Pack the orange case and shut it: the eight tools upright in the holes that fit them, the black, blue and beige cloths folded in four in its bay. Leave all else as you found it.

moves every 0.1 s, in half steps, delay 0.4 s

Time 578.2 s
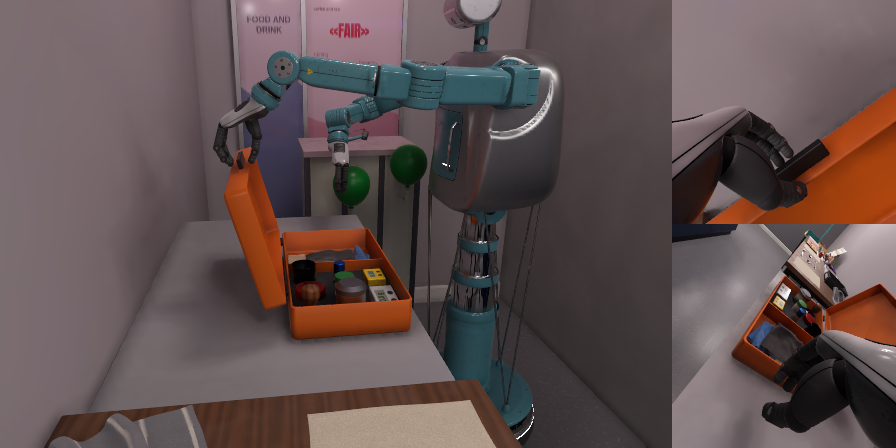C518 R506591618500600500497500400026t515526624i521568626m504567625e529540709 L448550523498599514599500515030t515477624i521432625m504433626e545511519

Li500504500m500506500
Li500504500m500506500
Li500505500m500501499
Li500505500
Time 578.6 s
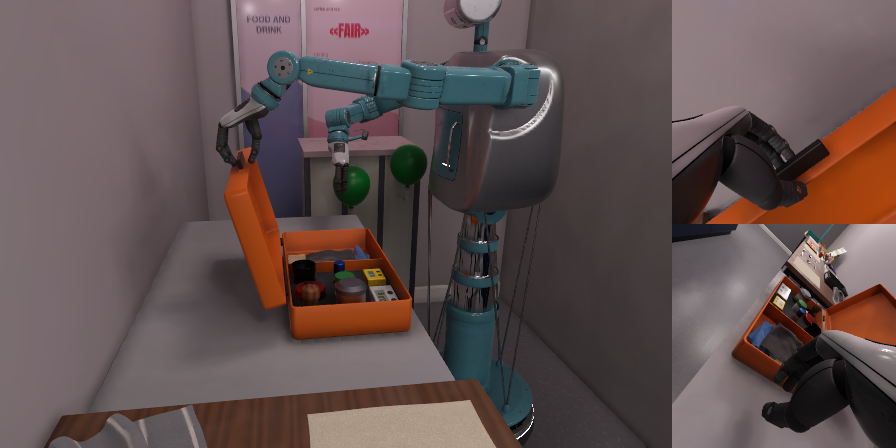C518 R506591618500600500497500400026t515526624i521568626m504567625e529540709 L448550523498599514599500514024t515477624i521436625m504440626e545511519

Li500505500
Lt500497500i500502500m500501500
Lt501492499i500503499m501503499
Lt501487497i499506497m501505498
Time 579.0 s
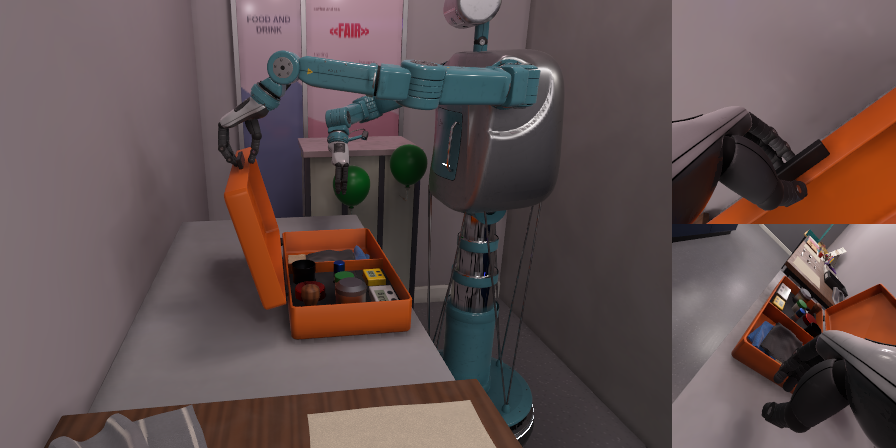C518 R506591618500600500497500400026t515526624i521568626m504567625e529540709 L448550523498599514599500514020t515477625i521441625m504444626e545511519

Lt501485496i499508496m501506497
hold
Lt501488497i500509497m500507497
hold
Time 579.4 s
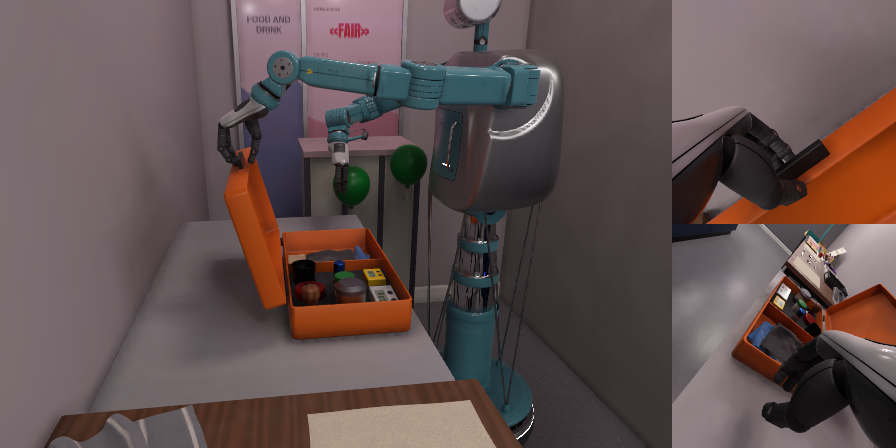C518 R506591618500600500497500400026t515526624i521568626m504567625e529540709 L448550523498599514599500514018t515476625i521443626m504443626e545511519

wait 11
L502500500
L502498500
L504496500
L506494500
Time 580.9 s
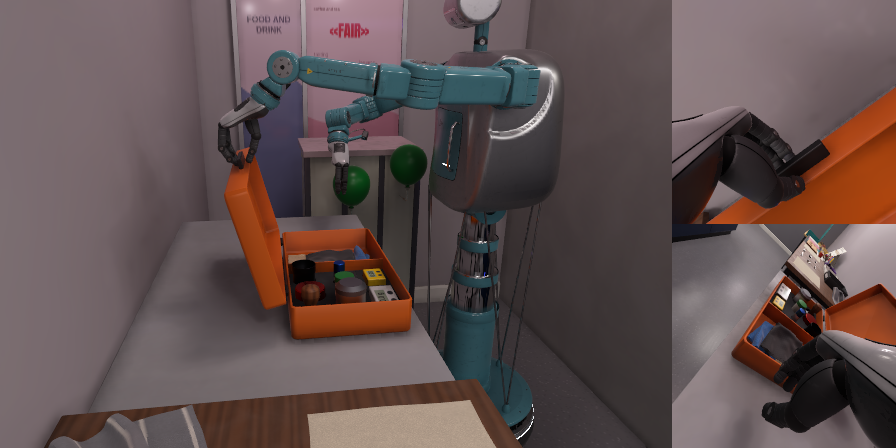C518 R506591618500600500497500400026t515526624i521568626m504567625e529540709 L448550523498599514599499515012t516471624i522444625m504444626e545511519

L510494500
L514492502
L518492502e520492474
L522492502
